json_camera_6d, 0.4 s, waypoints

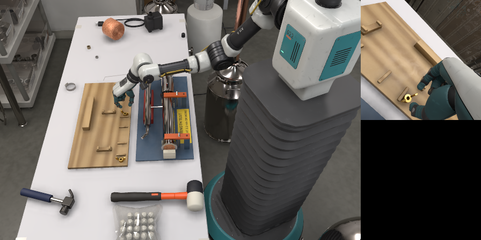R -245 -67 1445, 1 66 75, -97 20 -16, 14, tips 15 25 124, 16 66 125, 7 43 74, -10 40 66, -21 39 59. Base. Camera 1870, 0 -66 -76
{"arm": {"position": [-0.245, -0.067, 1.445], "rotation": [0.259, 0.722, -0.642, -0.966, 0.201, -0.164], "gripper": 0.014, "thumb": [0.015, 0.025, 0.124], "index": [0.016, 0.066, 0.125], "middle": [0.007, 0.043, 0.074], "ring": [-0.010, 0.040, 0.066], "little": [-0.021, 0.039, 0.059]}, "base": [0.000, 0.000, 0.000]}

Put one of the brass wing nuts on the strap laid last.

{"arm": {"position": [-0.251, -0.063, 1.447], "rotation": [0.222, 0.736, -0.639, -0.975, 0.170, -0.143], "gripper": 0.015, "thumb": [0.015, 0.025, 0.124], "index": [0.016, 0.068, 0.125], "middle": [0.007, 0.044, 0.074], "ring": [-0.010, 0.040, 0.066], "little": [-0.021, 0.039, 0.060]}, "base": [0.000, 0.000, 0.000]}
